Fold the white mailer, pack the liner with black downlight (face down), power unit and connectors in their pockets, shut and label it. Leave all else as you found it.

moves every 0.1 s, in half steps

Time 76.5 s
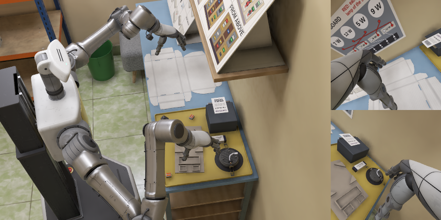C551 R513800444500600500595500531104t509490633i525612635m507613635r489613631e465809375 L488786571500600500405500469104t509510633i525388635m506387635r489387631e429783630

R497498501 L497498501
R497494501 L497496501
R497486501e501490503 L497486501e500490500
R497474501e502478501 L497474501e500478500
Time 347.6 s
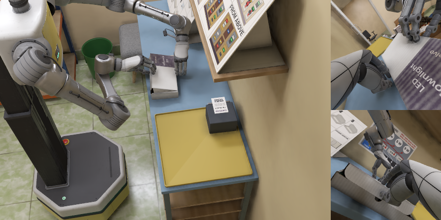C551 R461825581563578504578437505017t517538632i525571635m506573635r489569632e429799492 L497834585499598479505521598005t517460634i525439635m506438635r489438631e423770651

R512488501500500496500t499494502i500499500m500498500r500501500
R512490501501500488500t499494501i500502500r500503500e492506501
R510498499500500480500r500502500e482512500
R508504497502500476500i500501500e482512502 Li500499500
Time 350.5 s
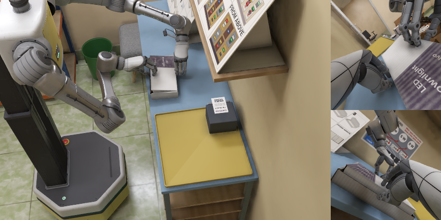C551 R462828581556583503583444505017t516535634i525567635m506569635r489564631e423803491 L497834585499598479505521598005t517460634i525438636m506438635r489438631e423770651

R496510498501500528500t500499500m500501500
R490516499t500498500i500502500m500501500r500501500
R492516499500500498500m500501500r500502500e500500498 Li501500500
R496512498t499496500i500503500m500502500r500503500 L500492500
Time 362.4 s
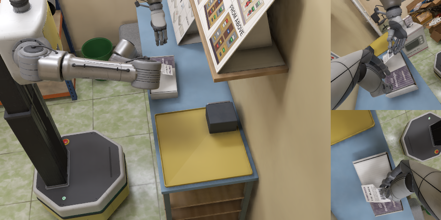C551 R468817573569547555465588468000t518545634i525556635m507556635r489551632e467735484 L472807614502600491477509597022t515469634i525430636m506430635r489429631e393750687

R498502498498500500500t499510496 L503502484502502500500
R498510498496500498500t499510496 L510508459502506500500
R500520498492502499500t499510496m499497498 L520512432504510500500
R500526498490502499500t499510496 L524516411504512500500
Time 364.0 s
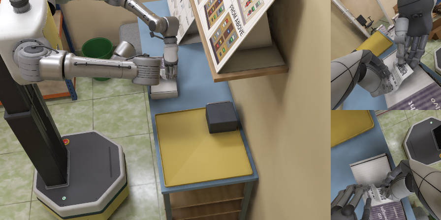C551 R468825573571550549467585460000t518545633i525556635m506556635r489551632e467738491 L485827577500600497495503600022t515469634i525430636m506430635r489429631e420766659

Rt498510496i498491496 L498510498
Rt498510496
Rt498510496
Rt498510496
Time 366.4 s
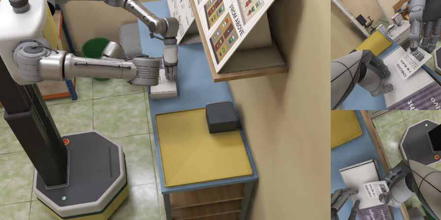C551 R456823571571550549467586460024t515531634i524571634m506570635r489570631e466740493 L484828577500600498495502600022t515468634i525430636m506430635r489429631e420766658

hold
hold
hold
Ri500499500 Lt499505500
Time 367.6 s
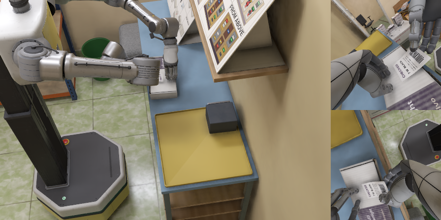C551 R456823572571550549467586460024t515531634i525570636m506570635r489571631e466740493 L484829577500600498495502600023t515469634i525430636m506430635r489429631e420766658

R498496498499500494500 L498492500
R496492498501500488500 L498482502
R494488499501500484500i500500499 L500472500t500501500
R492488499501500484500 L498468498t501497499
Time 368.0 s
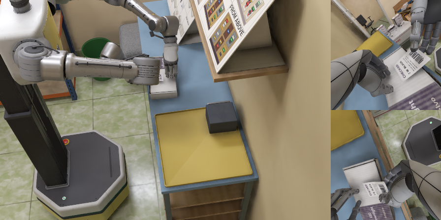C551 R456821572574545549473588461023t515531634i525570636m506570635r489571631e466741495 L485826577500600498495503600026t515473636i525430636m506430635r489429631e420765659

R492490499500500482500 L496468498
R494490499501500484500 L498470498
R496494498501500490500 L500480498
Ri500501500
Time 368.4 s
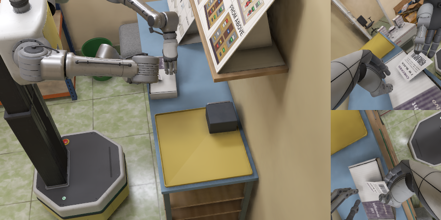C551 R455819572578537550482590461023t515531634i525570635m506570635r489571631e465743498 L484820577500600497495503600023t515469635i525430636m506430635r489429631e420763660

hold
R500498498
hold
R500496500
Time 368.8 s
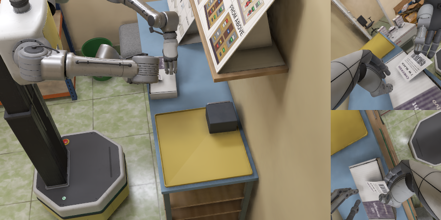C551 R456819571579537549482590461024t515531634i525571635m506570635r489571631e465743498 L485820577500600497495503600023t515469635i525430636m506430635r489429631e420763660

R504490502 L498492500
R512486503i500500501 L500484500
R524488504502500502500 L502480498
R535494505503500506500 L500482496
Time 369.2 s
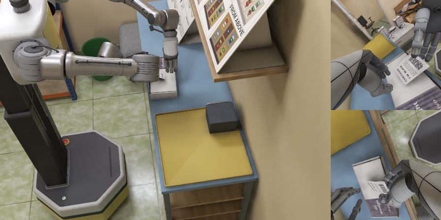C551 R459817573579537550482590462024t515531634i525571636m506570635r489571631e466740497 L485818577500600497495503600023t515469635i525430636m506430635r489429631e421761661

R539500504505500508500i500499500 L498488498
R537506505505500510500 L498496498
R528516503505500514500 L498506498
R520522500504500518500 L498516498
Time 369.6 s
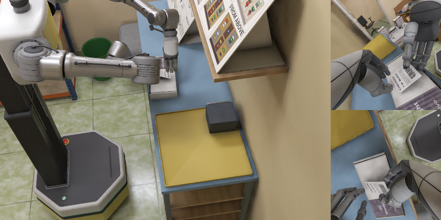C551 R467820574575543550473590465023t515531634i525570636m506570635r489571631e467738493 L485817577500600497495503600023t515469635i525430636m506430635r489429631e421761661

R512520499503498516500 L498520498
R508516497501500512500 L498518498
R502510498501500508500i500500499 L498510498
hold
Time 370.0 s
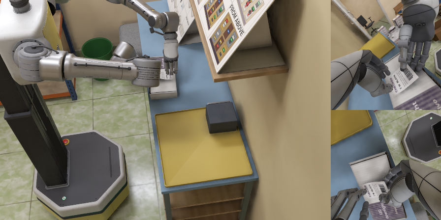C551 R468823574572548551466587465022t515531634i525570635m506568634r489571631e467738490 L485821577500600497495503600023t515469635i525430636m506430635r489429631e420763660

Rm501502501
Rm501503501 L498498500
Rm501504501 L498502500
R500500498m500504501 L498516498
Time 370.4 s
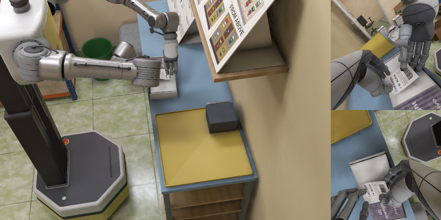C551 R468823574571548551466587465022t515531634i525570635m507568635r489571631e467738490 L485822577500600497495503600023t515469635i525430636m506430635r489429631e420763660

R500502498m500505501 L496532498
R502502498 L496532498
R502504498i500500501m500506502 L498526498
L500520498
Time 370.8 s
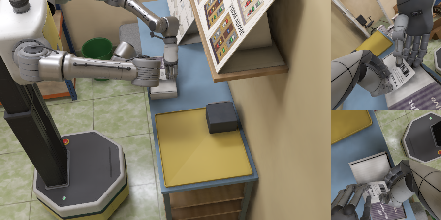C551 R468824574571548551466587465022t515531634i525571636m506568634r489571631e467738490 L485828577500600497495503600023t515469635i525430636m506430635r489429631e420766659

Rm500507502 L498516498
Rm500508502 L498510500
hold
Rm500509502
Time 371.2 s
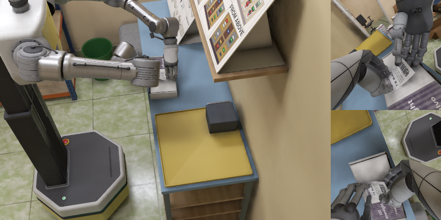C551 R468824574571548551466587465022t515531634i525570636m506568635r489571631e467738489 L485828577500600498495502600023t515469634i525430636m506430635r489429631e420767658

L498508498
Ri500501499 L498498498
Rm501510503 L496488498
L490480499t500499500
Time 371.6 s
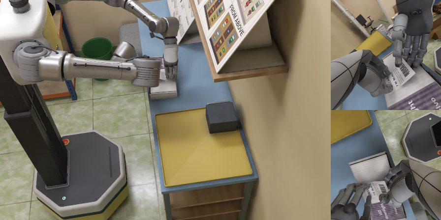C551 R468824574571549551465587465023t515531634i525571635m506568635r489571631e467738489 L484827577500600498495502600023t515469634i525430636m506430635r489429631e420767658

Rm501511503 L482480500
Ri500499500m501511503 L478492498
R502504498 L480502498
R504504498m500511502 L488510499
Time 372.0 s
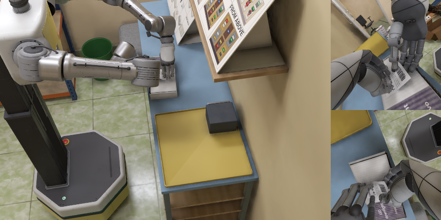C551 R468823574571549551465587465023t515531634i525571635m507569635r489571631e467738489 L481826577500600497495503600022t515469634i525430636m506430635r489429631e418766661

R506504497m500512502 L496516498
Ri500499500 L498518498
L498516500
Rm501512503 L498512500
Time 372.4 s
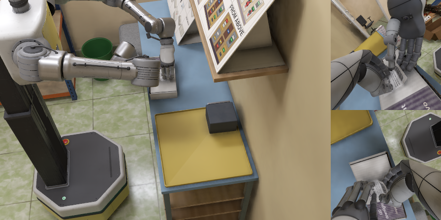C551 R469823574571549551465587465025t515531634i525573636m506570635r489571631e467738489 L480828577500600497495503600022t515468634i525430635m506430635r489429631e417768660

Ri500496499 Lt500501500
Ri499495499
L500508500
Ri499494499 L498498500e502494502
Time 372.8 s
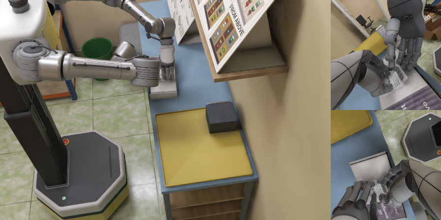C551 R469823574571549551465587465024t515531634i525572636m506570635r489571631e467738489 L480828577500600497495503600022t516468634i525430635m506430635r489429631e417768660

Rm502512503 L498486500e504488504
L496476498
L492472499
Rm501512503 L494480499
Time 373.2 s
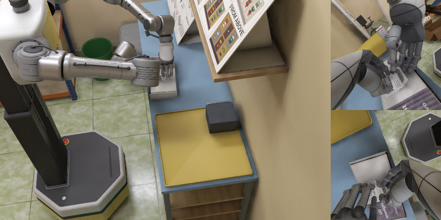C551 R469823574571549551465587465022t515531634i525568635m507570635r489571631e467737489 L479824577500600497495503600023t515469634i525430636m506430635r489429631e417765662

Ri500501500
Rm501512503
Ri500502500
hold
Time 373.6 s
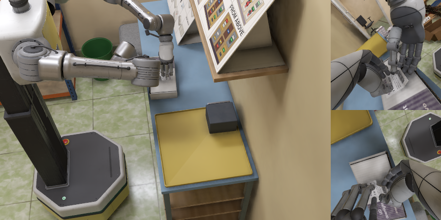C551 R469823574571549551465587465023t515531634i525569635m507570636r489571631e467737489 L479824577500600497495503600023t515469634i525430636m506430635r489429631e417765662

hold
Ri500501500
L500500498
hold
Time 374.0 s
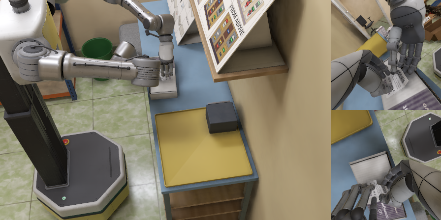C551 R469823574571549551465587465024t515531634i525570635m507571636r489571631e467737489 L480824577500600497495503600023t515469634i525430636m506430635r489429631e417765662

Ri500501500
hold
hold
hold
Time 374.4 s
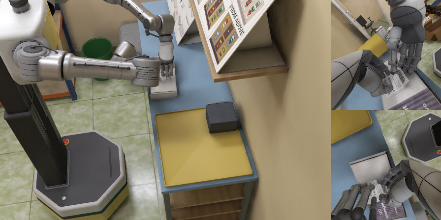C551 R469823574571549551465587465024t515531634i525571635m507571636r489571631e467737489 L480824577500600497495503600023t515469634i525430636m506430635r489429631e417765662

R500502498 L494510499
R498498498 L490518497
R498498498i501500501m501511502 L492522497
L496518498
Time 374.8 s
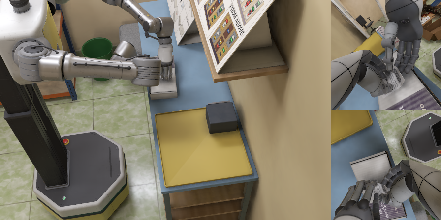C551 R469823575571548551466587465026t515531634i526572636m507573637r489571631e467737489 L479828577500600497495503600023t515469634i525430636m506430635r489429631e416767662

Ri500498500m501508501 L498514498
L498512498
Ri499496499m500507501
Rm500506501
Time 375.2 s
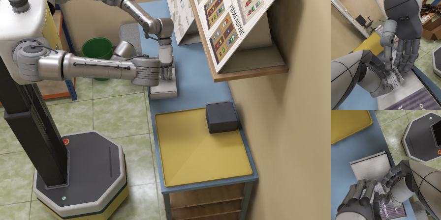C551 R469823574571548551466587465026t515531634i526574636m507573636r489571631e467737490 L478828577500600498495502600023t515469634i525430635m506430635r489429631e416767661

R493500495500500504500i499495499
R487498491499500508500i499494498m500506501
R479496486499500508500m500505501
R472492482501500508500i499493498
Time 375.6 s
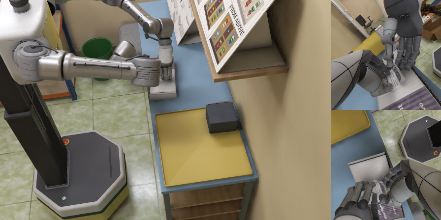C551 R466823573569552551462586465027t515531634i525575636m507573636r489571631e467736488 L478828577500600498495502600021t516467634i525429636m506430635r489429631e416767661

R468492483501500506500i499492498m500504501
R466492483i499491497m500502500
R475494488i499490497 Lt499504501
R486494495i498490497m500499500
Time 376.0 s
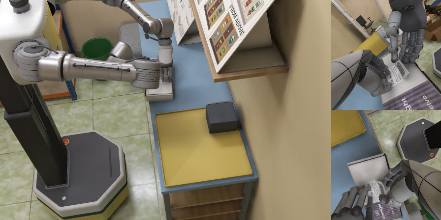C551 R462822571568553551460585465027t515531634i525573636m507576636r489571631e467737486 L478829576500600497495503600020t516466633i525429636m506430635r489429631e416768661

Ri498490497m500497499 Lt499506502
Ri499490497m500496499
R496494498498500502500m500496499 Lt499507502
R502492498499500514500 Lt498508501i499502499
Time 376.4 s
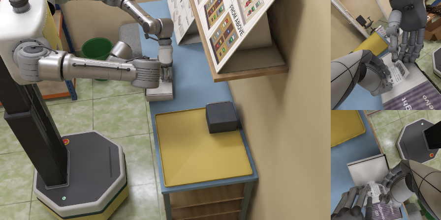C551 R462822570567554551459584464023t515531634i525569635m507571635r489571631e467736487 L478828576500600497495503600019t516465634i525429636m506430635r489429631e416767661

R510490499501500528500 Lt498509501
R512488499501500536500 Lt498510502
R512488499501500538500i500504501 Lt498511502
R508492501500500526500i501507502 Li501499500
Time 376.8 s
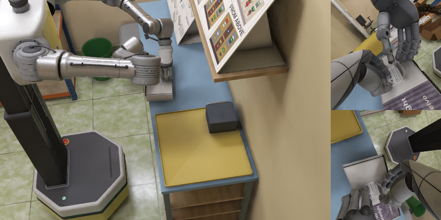C551 R464821570552568551440572465021t515531634i524566634m507570635r489571631e468728483 L478829576500600498495502600019t516466633i524431635m506430635r489429631e416767661

Ri501507502 Lt498512502
hold
Lt498513502
R498500498 Lt498513503i500500501
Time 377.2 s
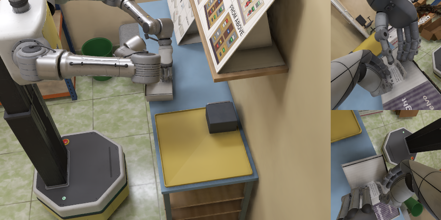C551 R464821571551570551439571465023t515531634i525571635m507570635r489571631e468726483 L478829576500600498495502600020t516466633i525430635m506430635r489429631e416767661

R491498495500500504500 Lt497514503
R481498492501500508500
R475498490 Lt497515502
R473498488
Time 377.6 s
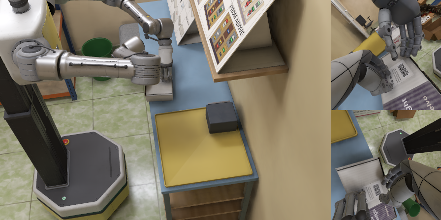C551 R460821569548571551436568465023t515531634i525571635m507570635r489571631e468726482 L478828576500600498495502600020t516467634i525430636m506430635r489429631e416767661

R471494489 Lt497516502
R473492490
R481494494 Lt498514501
hold
